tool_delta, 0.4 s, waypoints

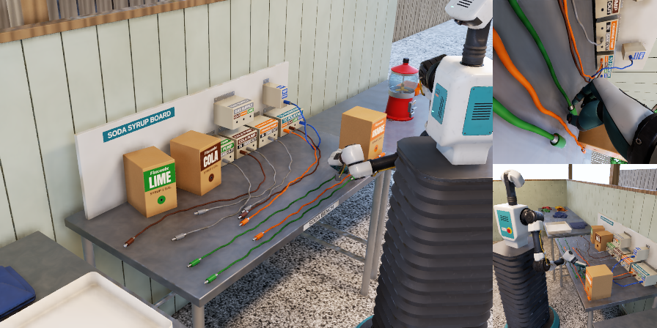R 413 1040 2055, 42 75 51, -75 -3 66, 11, tips 13 29 124, 15 66 126, 6 43 74, -10 40 66, -21 39 60. Base. Camera 1053, 0 44 90, 100 -1 0

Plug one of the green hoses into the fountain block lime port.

R501499502500500500489t502504500i501493499m500500500r500500500l500500500 B500500500
